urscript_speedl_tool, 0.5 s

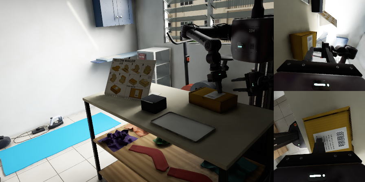R 470 450 1195, 17 97 -15, -90 8 -44, 0. L 481 359 1026, -53 26 81, -14 -97 22, 40. Base. Camera 1337, -3 32 95, 100 9 0

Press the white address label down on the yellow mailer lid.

speedl(in_tool([0.007, 0.035, -0.018, 0.00, 0.00, 0.00]), a=5) # right
rq_move(255) # right
speedl(in_tool([0.001, -0.001, -0.001, 0.00, 0.00, 0.00]), a=5) # left
rq_move(163) # left
set_base([0.000, 0.000, 0.000])
